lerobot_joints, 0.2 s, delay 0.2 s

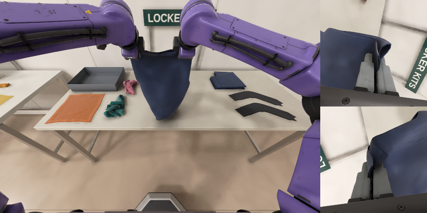R joints 128 29 84 89 -74 -93 0, 619 -92 1255, 79 -2 -62, -62 1 -79, 8. L joints 156 20 47 90 -57 -61 -14, 621 100 1255, 79 -2 -61, 61 -1 79, 8. Torso joints 714. Base. Head 0 46. Camera 131 0 1431, 70 0 -72, 0 -100 0
{"right_j1.pos": 128.2, "right_j2.pos": 29.2, "right_j3.pos": 84.1, "right_j4.pos": 89.0, "right_j5.pos": -74.5, "right_j6.pos": -93.5, "right_j7.pos": 0.4, "right_grip.pos": 9, "left_j1.pos": 155.6, "left_j2.pos": 20.1, "left_j3.pos": 47.5, "left_j4.pos": 90.2, "left_j5.pos": -57.4, "left_j6.pos": -61.3, "left_j7.pos": -14.4, "left_grip.pos": 8, "t1.pos": 713.7, "forward.pos": 0.0, "left.pos": 0.0, "turn_left.pos": 0.0, "pan.pos": 0.0, "tilt.pos": 45.9}

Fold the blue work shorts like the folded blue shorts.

{"right_j1.pos": 130.5, "right_j2.pos": 22.0, "right_j3.pos": 87.1, "right_j4.pos": 72.0, "right_j5.pos": -67.4, "right_j6.pos": -97.7, "right_j7.pos": -8.5, "right_grip.pos": 4, "left_j1.pos": 152.2, "left_j2.pos": 16.0, "left_j3.pos": 52.2, "left_j4.pos": 72.9, "left_j5.pos": -46.2, "left_j6.pos": -71.8, "left_j7.pos": -24.1, "left_grip.pos": 5, "t1.pos": 713.4, "forward.pos": 0.0, "left.pos": 0.0, "turn_left.pos": 0.0, "pan.pos": 0.0, "tilt.pos": 45.9}
